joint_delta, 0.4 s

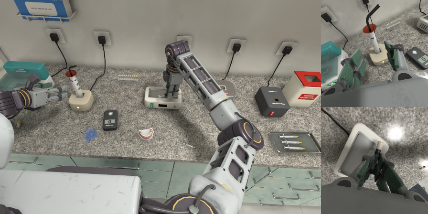R joints 63 38 -53 83 -114 105 -73, 648 -251 103, -1 0 -100, -95 -32 1, 11. L joints 110 83 -119 143 -149 50 -109, 535 235 194, 82 -19 -54, -22 -98 1, 60. Torso joints 351. Camera 11 -194 743, 65 -1 -76, 4 -100 4

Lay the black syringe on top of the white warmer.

R530432497416473502640489 L500501500500500500500500
